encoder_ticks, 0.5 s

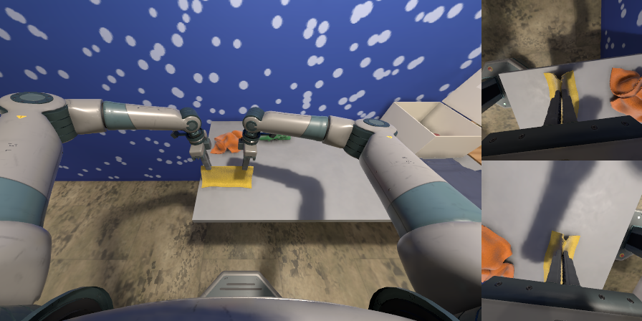R joints 77 20 -90 92 79 -81 -19, 609 -18 103, 0 11 -99, -100 -2 0, 5. L joints 91 34 -110 99 90 -65 -25, 610 154 103, 0 -11 -99, 100 2 0, 5. Torso joints 749. Base. Head 0 49. Camera 135 1 691, 66 0 -75, 0 -100 0
2923,2278,1030,3098,2951,1132,1835,5,3081,2436,793,3174,3072,1312,1765,5,749,0,0,2048,2049,2602

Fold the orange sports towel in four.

2949,2257,1050,3021,2982,1112,1776,0,3095,2416,819,3100,3117,1279,1702,0,749,0,0,2048,2049,2601
